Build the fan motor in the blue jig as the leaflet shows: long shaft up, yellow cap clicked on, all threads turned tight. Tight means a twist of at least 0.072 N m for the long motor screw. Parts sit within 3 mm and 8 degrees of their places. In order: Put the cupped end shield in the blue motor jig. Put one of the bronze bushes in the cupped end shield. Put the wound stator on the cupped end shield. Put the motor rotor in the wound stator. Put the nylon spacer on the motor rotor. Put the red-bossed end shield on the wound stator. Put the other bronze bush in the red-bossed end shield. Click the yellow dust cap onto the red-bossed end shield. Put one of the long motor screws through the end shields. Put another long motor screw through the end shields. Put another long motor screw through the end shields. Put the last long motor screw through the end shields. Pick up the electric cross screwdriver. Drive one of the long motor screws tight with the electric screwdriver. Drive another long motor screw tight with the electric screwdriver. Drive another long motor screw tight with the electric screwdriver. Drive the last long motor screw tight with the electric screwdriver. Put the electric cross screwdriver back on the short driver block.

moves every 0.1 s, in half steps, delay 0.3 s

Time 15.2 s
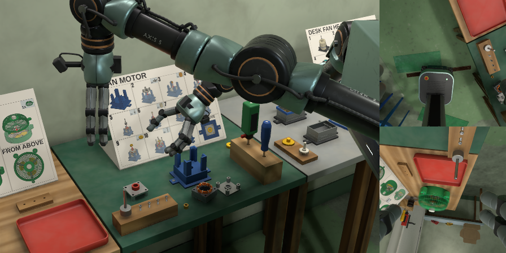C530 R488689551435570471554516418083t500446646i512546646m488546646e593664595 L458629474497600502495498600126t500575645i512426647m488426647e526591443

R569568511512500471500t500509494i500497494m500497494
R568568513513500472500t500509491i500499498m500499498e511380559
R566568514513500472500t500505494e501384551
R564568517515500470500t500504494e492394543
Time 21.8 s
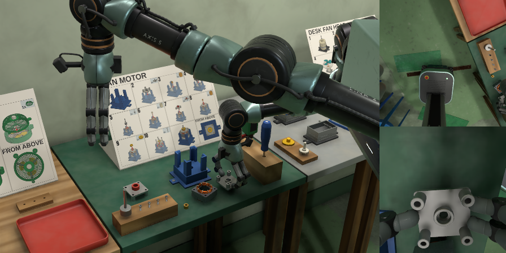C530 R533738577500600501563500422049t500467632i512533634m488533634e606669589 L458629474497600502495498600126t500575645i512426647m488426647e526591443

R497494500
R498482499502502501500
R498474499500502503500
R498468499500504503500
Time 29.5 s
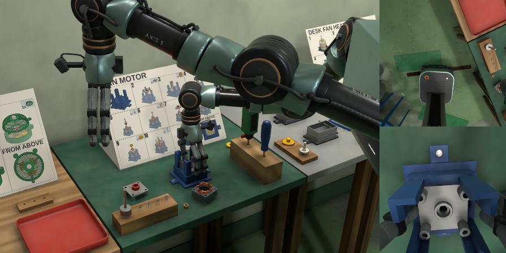C530 R504735594502600495551495414084t500451646i512553645m488552648e575672581 L459629473497600502495498600126t500575645i512426647m488426647e526591443

Rt500508499i500498500m500498499
Rm500498499
Rm500499500
hold
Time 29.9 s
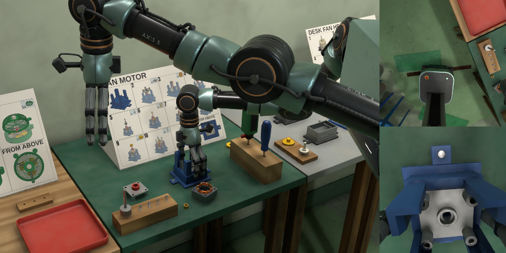C530 R504736594503600494552493415087t500446646i512551646m488550647e575672582 L458629474497600502495498600126t500575645i512426647m488426647e526591443

hold
R494502500
R494500500i500499501
R494498500
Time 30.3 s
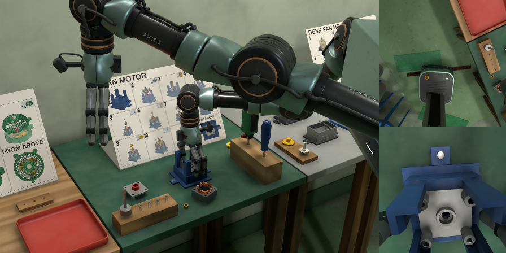C530 R504736594503600494552493415083t500449645i512550646m488550646e575672582 L458629474497600502495498600126t500575645i512426647m488426647e526591443

R496496502
R496488502
R494478500
R494464500
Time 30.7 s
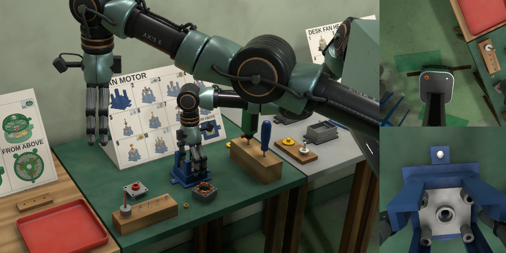C530 R503735594503600494552493415082t500449645i512549647m488549647e575672582 L458629474497600502495498600126t500575645i512426647m488426647e526591443

R493450502
R493450502
R493462499
R494478500
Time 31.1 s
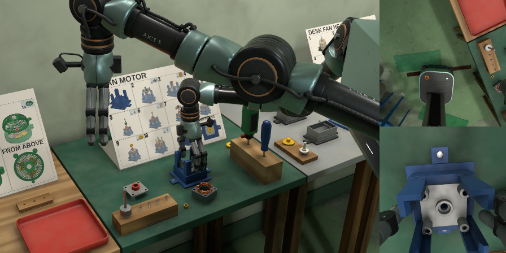C530 R504729594503600494552493415082t500449645i512549647m488549647e576670585 L458629474497600502495498600126t500575645i512426647m488426647e526591443

hold
R493502502
hold
hold
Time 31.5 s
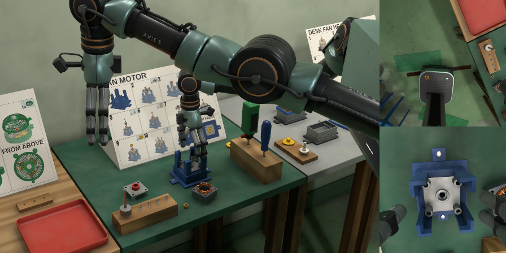C530 R504721594503600494552493415082t500449645i512549647m488549647e576667587 L458629474497600502495498600126t500575645i512426647m488426647e526591443

R491494492503502505500t500508497i500493496m500492496
R486484480505504510500t500512492i500489491m500488491
R481476458507508514500t500511492i500488488m500487488
R475478437507510514500t500508490i500488487m500488487
R476488414507510511500t500510490i500489491m500489492
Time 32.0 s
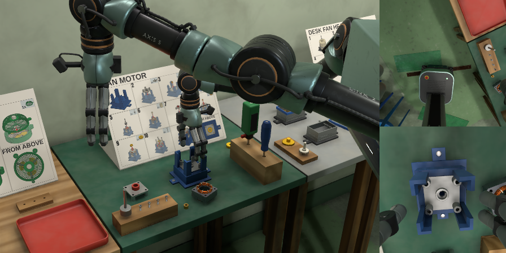C530 R503719593501600495551495414073t500454644i512544645m488544645e577668588 L458629474497600502495498600126t500575645i512426647m488426647e526591443

R478502403505512507500i500489496m500490496
R486522402504512501500i500491499m500494499
R494542408503512497500t500503499i500495500m500495500
R502560418501510493500t500504500i500495500m500495500
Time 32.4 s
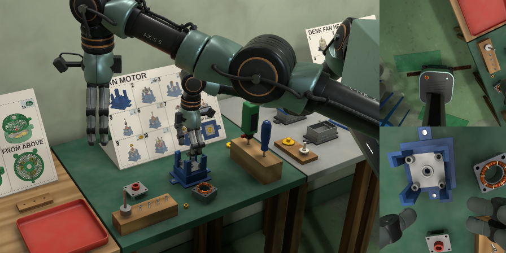C530 R499715578493600500546503411044t500468632i512529631m488528631e576675578 L458629474497600502495498600126t500575645i512426647m488426647e526591443

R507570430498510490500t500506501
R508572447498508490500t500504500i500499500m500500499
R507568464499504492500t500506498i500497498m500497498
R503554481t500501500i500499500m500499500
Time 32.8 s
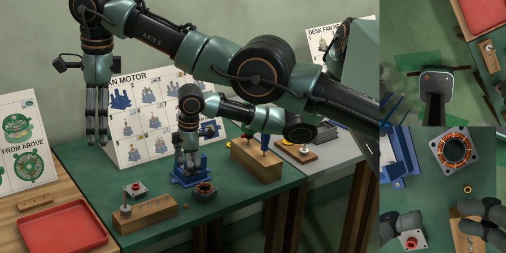C530 R499724560496600501539503408032t500473629i512521631m488522631e575684559 L458629474497600502495498600126t500575645i512426647m488426647e526591443

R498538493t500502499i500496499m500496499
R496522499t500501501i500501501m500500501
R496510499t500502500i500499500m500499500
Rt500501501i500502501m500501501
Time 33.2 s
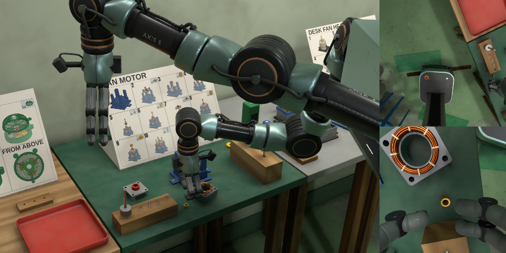C530 R501737554501600500536500407024t500478629i512519630m488519630e576686552 L458629474497600502495498600126t500575645i512426647m488426647e526591443

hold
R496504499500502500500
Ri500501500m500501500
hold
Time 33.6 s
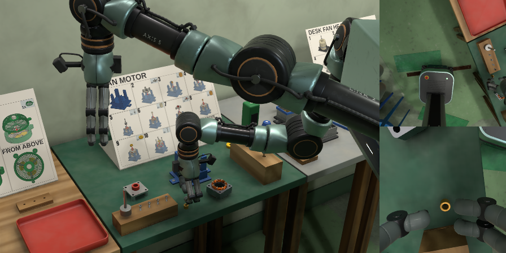C530 R501737554501600500536500407023t500479629i512519631m488519630e576686552 L458629474497600502495498600126t500575645i512426647m488426647e526591443

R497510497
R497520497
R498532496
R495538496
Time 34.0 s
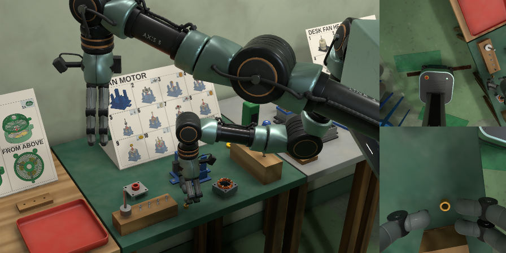C530 R501738554500600500536500407024t500479630i512520631m488520631e576686552 L458629474497600502495498600126t500575645i512426647m488426647e526591443

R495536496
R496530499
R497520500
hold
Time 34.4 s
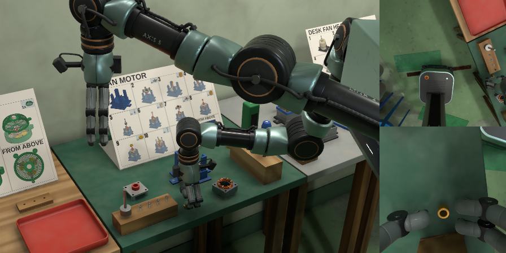C530 R502743553501600500536500407024t500479630i512520631m488520631e576687551 L458629474497600502495498600126t500575645i512426647m488426647e526591443

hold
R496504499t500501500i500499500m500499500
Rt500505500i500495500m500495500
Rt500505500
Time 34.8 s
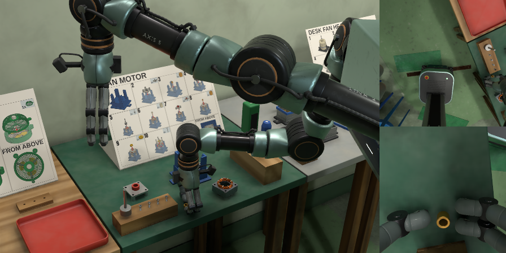C530 R502746553500600500536500407024t500479630i512520631m488520631e576687550 L458629474497600502495498600126t500575645i512426647m488426647e526591443

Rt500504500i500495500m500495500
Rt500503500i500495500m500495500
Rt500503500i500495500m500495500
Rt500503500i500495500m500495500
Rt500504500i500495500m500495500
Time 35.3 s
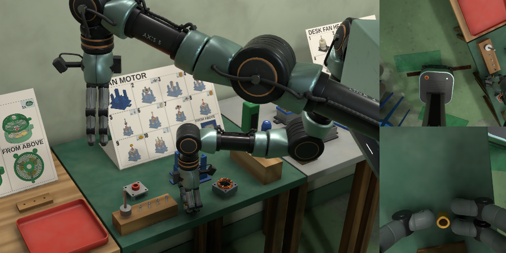C530 R502746553500600500536500407014t500484630i512515631m488515631e576687550 L458629474497600502495498600126t500575645i512426647m488426647e526591443

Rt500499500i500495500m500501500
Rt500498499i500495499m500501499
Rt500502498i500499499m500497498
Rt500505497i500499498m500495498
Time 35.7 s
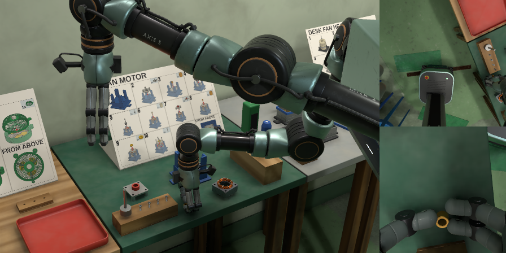C530 R502746553500600500536500407007t500486630i512509631m488511631e576687550 L458629474497600502495498600126t500575645i512426647m488426647e526591443

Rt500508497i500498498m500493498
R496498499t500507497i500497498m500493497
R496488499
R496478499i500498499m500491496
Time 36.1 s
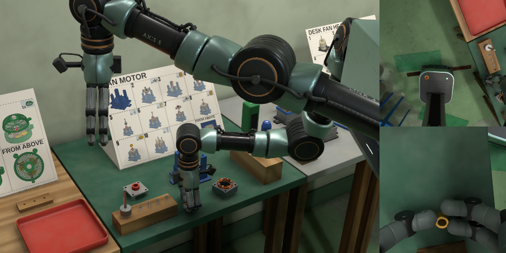C530 R502746553500600500536500407005t500487629i512506629m488511631e576687550 L458629474497600502495498600126t500575645i512426647m488426647e526591443

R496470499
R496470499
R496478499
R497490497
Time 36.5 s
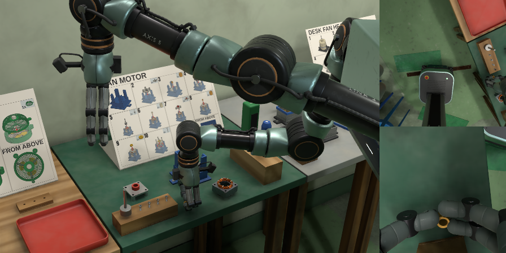C530 R502742553500600500536500407003t500488629i512504628m488512631e576687551 L458629474497600502495498600126t500575645i512426647m488426647e526591443

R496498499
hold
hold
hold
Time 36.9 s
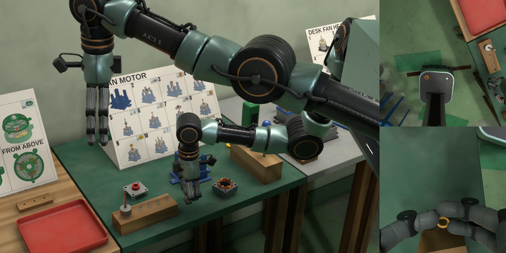C530 R502737553500600500536500407003t500488629i512503628m488512631e576686552 L458629474497600502495498600126t500575645i512426647m488426647e526591443

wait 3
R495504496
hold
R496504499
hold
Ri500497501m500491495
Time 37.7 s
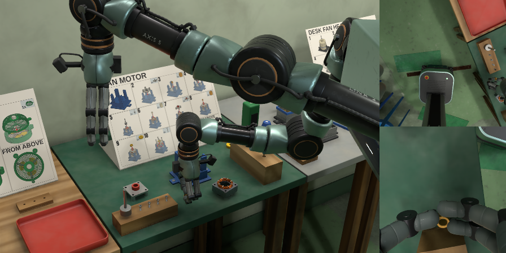C530 R501737553500600500536500407003t500488629i512503628m488512631e576686552 L458629474497600502495498600126t500575645i512426647m488426647e526591443

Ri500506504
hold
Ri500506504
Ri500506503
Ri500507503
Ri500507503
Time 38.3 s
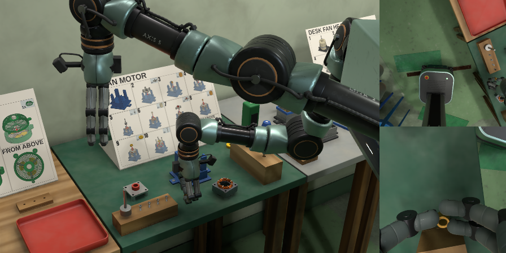C530 R501737553500600500536500407005t500488629i512507631m488512631e576686552 L458629474497600502495498600126t500575645i512426647m488426647e526591443

Ri500507503
Ri500507503
hold
hold
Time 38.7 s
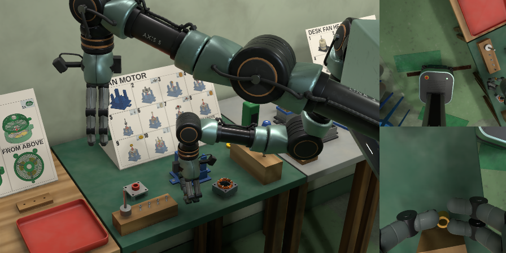C530 R501737553500600500536500407008t500488629i512515635m488512631e576686552 L458629474497600502495498600126t500575645i512426647m488426647e526591443

R495492503500506500500i500515504
R494480510500514503500i500515504
R494470519502522504500i500515503
R496466526502528504500i500513502
